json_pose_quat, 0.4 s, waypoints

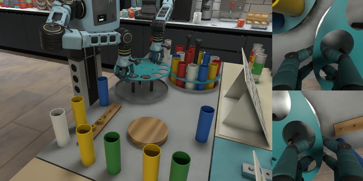R 389 -177 127, 0 0 -100, -4 -100 0, 0, tips 19 -3 128, 19 6 130, -19 6 129, -19 -4 129. L 402 116 125, 0 0 -100, -5 -100 0, 0, tips 19 5 128, 19 -4 130, -19 -5 130, -19 4 129. Base. Camera 969 -907 593, -50 71 -50, 82 58 0
{"right": {"position": [0.389, -0.177, 0.127], "rotation": [0.001, 1.000, -0.022, 0.000], "gripper": 0.000, "thumb": [0.019, -0.003, 0.128], "index": [0.019, 0.006, 0.130], "middle": [-0.019, 0.006, 0.129], "ring": [-0.019, -0.004, 0.129]}, "left": {"position": [0.402, 0.116, 0.125], "rotation": [0.001, -1.000, 0.023, 0.002], "gripper": 0.000, "thumb": [0.019, 0.005, 0.128], "index": [0.019, -0.004, 0.130], "middle": [-0.019, -0.005, 0.130], "ring": [-0.019, 0.004, 0.129]}, "base": [0.000, 0.000, 0.000]}

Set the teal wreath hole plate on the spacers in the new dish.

{"right": {"position": [0.388, -0.177, 0.073], "rotation": [0.000, 1.000, -0.022, 0.002], "thumb": [0.019, 0.018, 0.114], "index": [0.019, -0.030, 0.102], "middle": [-0.019, -0.028, 0.102], "ring": [-0.019, 0.029, 0.103]}, "left": {"position": [0.401, 0.116, 0.072], "rotation": [0.000, -1.000, 0.024, -0.001], "thumb": [0.019, -0.016, 0.115], "index": [0.019, 0.030, 0.101], "middle": [-0.019, 0.031, 0.101], "ring": [-0.019, -0.030, 0.102]}}
